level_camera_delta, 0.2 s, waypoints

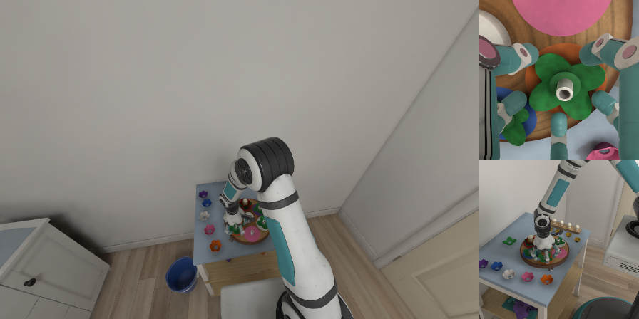R -14 826 446, 13 99 2, -97 13 -22, 69, tips 0 -43 146, 40 -13 146, 25 34 147, -25 34 147, -40 -13 146. Base. Camera 873, 0 63 77, 100 0 0

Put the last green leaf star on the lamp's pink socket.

R500464510500501501501t500500500i500500500m500500500r500500500l500500500 B500500500
